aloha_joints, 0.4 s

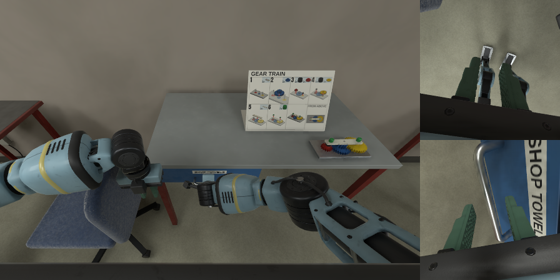R joints 71 -2 -115 56 -154 51 9, 537 7 714, 61 0 -79, 79 0 61, 40. L joints 74 45 -78 115 70 -91 73, 388 191 917, -1 0 -100, 9 -100 0, 26. Torso joints 501. Base. Head 0 45. Camera 117 0 1428, 71 0 -71, 0 -100 0
[1.299, 0.783, -1.367, 2.008, 1.223, -1.589, 1.274, 0.24, 1.232, -0.030, -2.000, 0.973, -2.694, 0.893, 0.165, 0.36, 0.501, 0.000, 0.000, 0.000, 0.001, 0.786]

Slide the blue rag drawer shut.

[1.300, 0.783, -1.367, 2.008, 1.223, -1.589, 1.274, 0.24, 1.310, 0.111, -1.994, 1.473, -2.755, 1.208, 0.306, 0.36, 0.501, 0.000, 0.000, 0.000, 0.001, 0.786]
